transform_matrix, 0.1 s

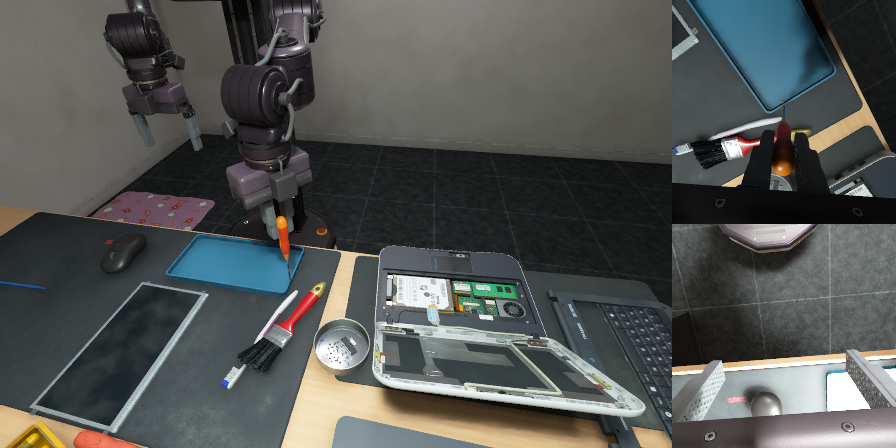R 443 32 925, 0 0 -100, 0 100 0, 110. L 640 354 891, 0 0 -100, -80 60 0, 17. Camera 1022 550 1227, -75 -20 -63, -23 97 -4
right matrix: -1.000 0.000 -0.002 0.443 0.000 1.000 -0.002 0.032 0.002 -0.002 -1.000 0.925; gripper: 0.110
left matrix: -0.604 -0.797 0.001 0.640 -0.797 0.604 -0.005 0.354 0.003 -0.003 -1.000 0.891; gripper: 0.017

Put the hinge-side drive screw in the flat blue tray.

right matrix: -1.000 0.000 -0.001 0.443 0.000 1.000 -0.001 0.033 0.001 -0.001 -1.000 0.925
left matrix: -0.603 -0.797 0.001 0.640 -0.797 0.603 0.002 0.361 -0.002 0.001 -1.000 0.899; gripper: 0.000
